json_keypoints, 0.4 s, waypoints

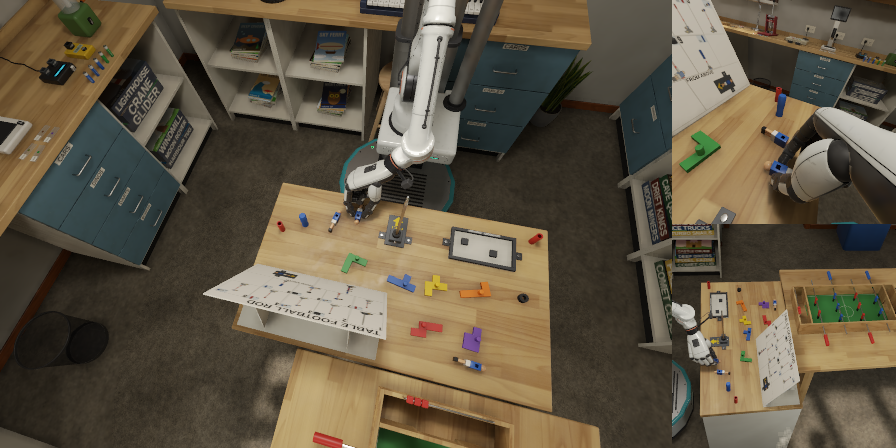R 506 -111 28, 41 -1 -91, 4 -100 2, 3, tips 21 50 177, 22 87 178, 9 62 105, -14 57 94, -30 55 85. Base. Camera 947 -27 958, -38 -15 -91, -23 97 -6
{"arm": {"points": [457.4, -109.8, 137.8, 505.7, -98.9, 27.8, 506.6, -122.3, 28.4], "thumb": [21.3, 49.9, 177.2], "index": [21.8, 87.2, 178.3], "middle": [9.2, 62.1, 104.9], "ring": [-13.7, 57.2, 94.0], "little": [-30.3, 55.4, 84.6]}, "base": [0.0, 0.0, 0.000]}

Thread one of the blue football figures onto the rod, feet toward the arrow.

{"arm": {"points": [454.2, -98.5, 169.5, 504.1, -90.1, 60.2, 504.9, -110.3, 60.9], "thumb": [22.3, 63.3, 172.3], "index": [23.9, 74.3, 173.9], "middle": [9.2, 61.2, 100.0], "ring": [-13.7, 57.2, 90.0], "little": [-29.3, 55.4, 80.7]}}
